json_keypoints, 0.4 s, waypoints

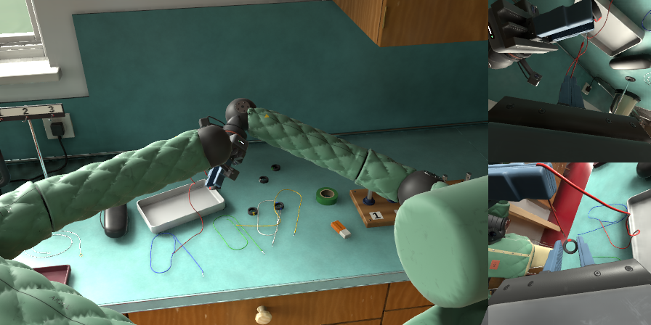R 777 179 162, -69 55 -47, 71 42 -56, 28. L 807 222 242, 83 5 -56, -29 89 -35, 0. Camera -200 372 889, 80 -22 -56, -28 -96 -2
{"right": {"points": [860.2, 113.2, 217.8, 760.2, 169.4, 175.1, 794.3, 189.3, 148.2]}, "left": {"points": [707.4, 216.0, 309.2, 804.0, 231.2, 238.9, 809.8, 213.4, 245.9]}}

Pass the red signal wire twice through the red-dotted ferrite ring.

{"right": {"points": [860.2, 113.0, 217.9, 763.7, 171.2, 172.4, 790.8, 187.1, 151.0]}, "left": {"points": [705.6, 211.6, 302.1, 802.2, 226.8, 231.7, 808.0, 209.0, 238.7]}}
